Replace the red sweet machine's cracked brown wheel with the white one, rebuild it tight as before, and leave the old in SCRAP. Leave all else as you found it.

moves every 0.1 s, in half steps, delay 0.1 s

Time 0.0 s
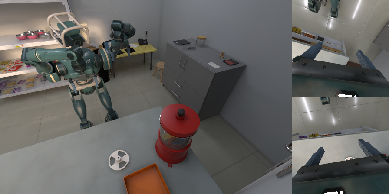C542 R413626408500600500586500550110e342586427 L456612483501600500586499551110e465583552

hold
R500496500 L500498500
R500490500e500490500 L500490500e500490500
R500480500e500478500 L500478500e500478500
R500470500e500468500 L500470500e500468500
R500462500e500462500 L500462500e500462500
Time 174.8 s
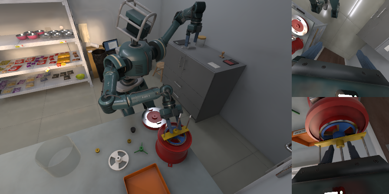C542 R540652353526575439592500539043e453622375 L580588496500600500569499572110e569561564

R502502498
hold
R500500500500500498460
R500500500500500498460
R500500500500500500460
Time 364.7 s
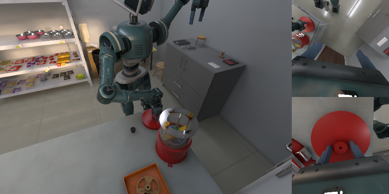C542 R516688408499600500466500594058e451611380 L580553495500600500569499572110e570526564

R500498500500500500460
R500500500500500500460
R500500500500500500460
R500500500500500500460
hold
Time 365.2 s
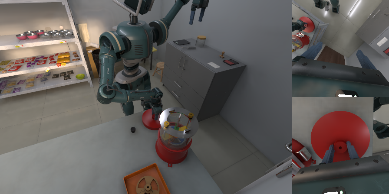C542 R516688408499600500466500594040e451611380 L580553495500600500569499572110e570526564

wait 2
R500478498
R501450496
R505424493
R505406491
R504396489
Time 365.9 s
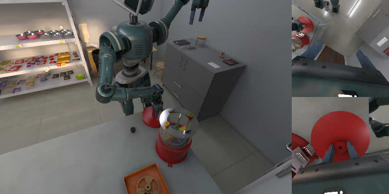C542 R517678407500600500466500594039e450607379 L580553495500600500569499572110e570526564

R504396489
R504396489
R506396489e504450489
R506398489e507450491
R506398487e507450493
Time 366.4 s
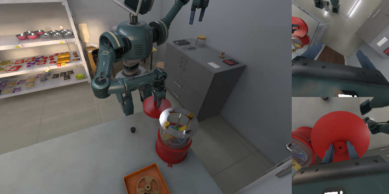C542 R518649404500600500466500594039e449595375 L580553495500600500569499572110e570526564

R506398485e510458496
R507398483e512458498
R507400483e514448498
R509402480498500500500e510436500
R517408465e511428504
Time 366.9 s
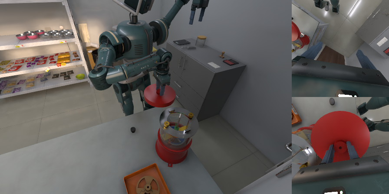C542 R520621400500600500466500594039e452582374 L580553495500600500569499572110e570526565

R524418448e509434507
R528432431e514440510
R532442422e520452511
R537450415e526462512
R539458413e535462515
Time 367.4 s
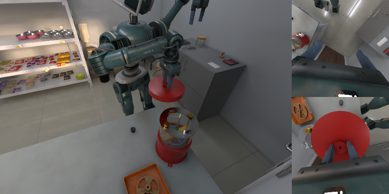C542 R527600385499600500466500594039e456565376 L580553495500600500569499572110e570526564

R539468411e543470518
R537474411
R532484422
R527494437
R518524459
